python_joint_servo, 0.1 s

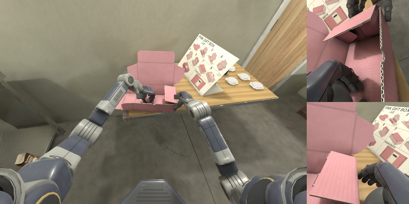R joints 45 24 -60 102 7 -58 52, 575 -143 835, 35 38 -85, 91 -37 21, 83, tips 15 -2 124, 21 95 125, 4 95 125, -12 96 122, -27 95 107. L joints 10 55 -42 52 58 -69 -44, 620 31 789, 0 0 -100, -45 89 0, 20, tips 16 -29 124, 21 -62 125, 4 -65 124, -12 -68 122, -27 -70 109. Torso joints 507. Base. Head 0 49. Camera 108 -1 1366, 66 0 -75, 0 -100 0
right.servo_j([0.781, 0.418, -1.048, 1.775, 0.116, -1.019, 0.915])
right.gripper.move(0.083)
right.move_thumb(0.015, -0.002, 0.124)
right.move_index(0.021, 0.095, 0.125)
right.move_middle(0.004, 0.095, 0.125)
right.move_ring(-0.012, 0.096, 0.122)
right.move_little(-0.027, 0.095, 0.107)
left.servo_j([0.168, 0.960, -0.736, 0.902, 1.021, -1.203, -0.769])
left.gripper.move(0.020)
left.move_thumb(0.016, -0.029, 0.124)
left.move_index(0.021, -0.062, 0.125)
left.move_middle(0.004, -0.065, 0.124)
left.move_ring(-0.012, -0.068, 0.122)
left.move_little(-0.027, -0.070, 0.109)
torso.move(0.507)
base.move(0.000, 0.000, 0.000)
head.move(-0.001, 0.852)

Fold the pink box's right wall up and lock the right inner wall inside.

right.servo_j([0.779, 0.425, -1.047, 1.769, 0.126, -1.019, 0.912])
right.gripper.move(0.079)
right.move_thumb(0.017, 0.001, 0.125)
right.move_middle(0.004, 0.096, 0.125)
right.move_little(-0.028, 0.096, 0.106)
left.servo_j([0.165, 0.948, -0.737, 0.887, 1.022, -1.190, -0.783])
left.gripper.move(0.021)
left.move_thumb(0.016, -0.029, 0.125)
left.move_index(0.021, -0.065, 0.125)
left.move_middle(0.004, -0.066, 0.125)
left.move_little(-0.027, -0.069, 0.109)
